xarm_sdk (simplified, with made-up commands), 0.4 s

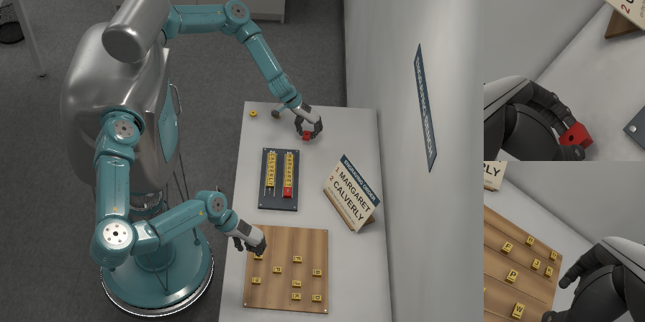R 407 -371 976, 0 0 -100, 97 -24 0, 21, tips 15 22 124, 15 72 126, 6 43 74. L 571 202 847, 2 -1 -100, -99 15 -2, 21, tips 15 -28 124, 24 -64 125, 7 -64 126. Base. Camera 458 -1265 2446, -5 64 -77, 100 8 0
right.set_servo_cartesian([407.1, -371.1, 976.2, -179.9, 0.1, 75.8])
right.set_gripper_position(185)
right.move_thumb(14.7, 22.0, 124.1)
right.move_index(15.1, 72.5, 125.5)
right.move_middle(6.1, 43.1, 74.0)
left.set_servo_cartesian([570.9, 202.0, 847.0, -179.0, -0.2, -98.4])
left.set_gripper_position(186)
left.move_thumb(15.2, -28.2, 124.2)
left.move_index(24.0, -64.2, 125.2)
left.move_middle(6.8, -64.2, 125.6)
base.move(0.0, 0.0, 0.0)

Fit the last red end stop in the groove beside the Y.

right.set_servo_cartesian([407.0, -371.4, 976.3, -179.9, 0.1, 75.8])
right.set_gripper_position(182)
right.move_thumb(14.8, 21.8, 124.1)
right.move_index(15.0, 71.5, 125.5)
right.move_middle(5.7, 43.5, 73.8)
left.set_servo_cartesian([529.3, 115.7, 862.8, -178.9, -0.1, -96.0])
left.set_gripper_position(57)
left.move_thumb(16.4, -43.2, 120.1)
left.move_index(22.9, -56.7, 123.2)
left.move_middle(6.3, -57.1, 122.7)
base.move(-0.1, -0.1, 0.0)
